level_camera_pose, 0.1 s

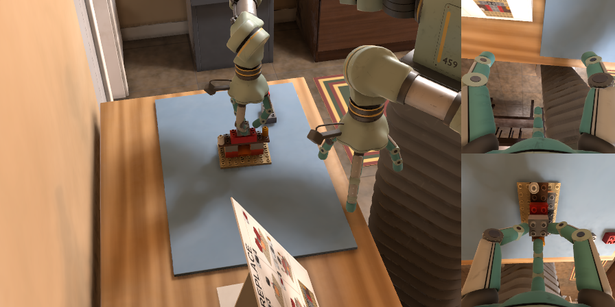R 4 959 1159, -2 100 0, 40 1 92, 28, tips 0 -25 147, 22 13 146, -15 9 144. L 206 822 835, 0 100 0, -69 0 72, 142, tips 0 82 147, 71 -41 147, -71 -41 147. Base. Camera 1066, -3 67 74, 100 4 0
R501740540498600500540501592028t500500500i500500500m500500500 L551705459500600500431500572142t500500500i500500500m500500500 B500500500

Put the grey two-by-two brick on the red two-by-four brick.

R501741540498600500541501591013t500505498i495493497m501500499
